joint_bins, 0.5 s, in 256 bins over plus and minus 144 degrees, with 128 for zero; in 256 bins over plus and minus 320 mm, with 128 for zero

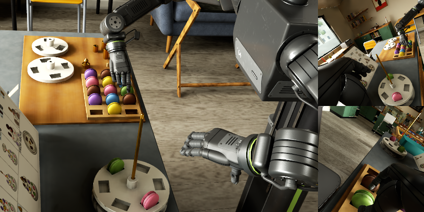R joints 59 67 -84 98 121 -64 -73, 390 -250 51, -22 6 -97, -1 100 7, 21, tips 12 16 105, 13 63 106, 5 36 62, -8 34 56, -18 33 50. L joints -49 69 69 114 128 -80 -35, 337 375 298, -3 -36 -93, -66 71 -25, 81, tips 13 10 103, 18 -89 104, 3 -90 105, -11 -90 102, -24 -88 86. Torso joints 775. Base. Camera 616 906 804, -24 -79 -57, -97 19 14

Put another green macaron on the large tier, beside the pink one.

128 128 128 128 128 128 128 23 128 130 128 128 124 128 128 128 128 128 128 128 128 128 128 128 128 128 128 128 128 128 255 128 128 128 128 128 128 128 128 128 128 128 128 128 128 128 128 128 128 128
